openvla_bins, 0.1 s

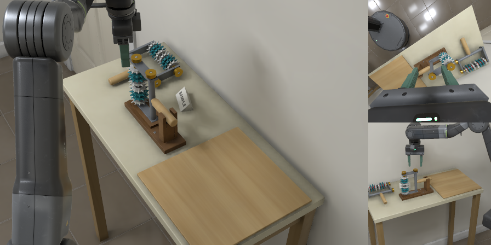R -150 -175 1386, 0 72 70, -10 -69 71, 60. Camera 1102, 0 -72 -70

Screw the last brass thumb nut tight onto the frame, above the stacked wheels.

128 129 126 128 128 128 138
